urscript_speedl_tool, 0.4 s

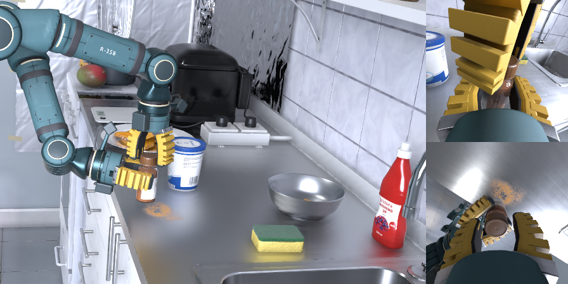R -88 460 1363, 0 100 0, 88 0 -48, 50. L -88 506 1363, 99 13 0, 0 0 -100, 39. Camera 585, 3 29 96, 99 -10 0

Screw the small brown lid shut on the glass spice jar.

speedl(in_tool([0.000, -0.002, -0.026, 0.00, 0.00, 0.00]), a=5) # right
rq_move(115) # right
speedl(in_tool([0.000, 0.000, 0.000, 0.00, 0.00, 0.00]), a=5) # left
rq_move(165) # left
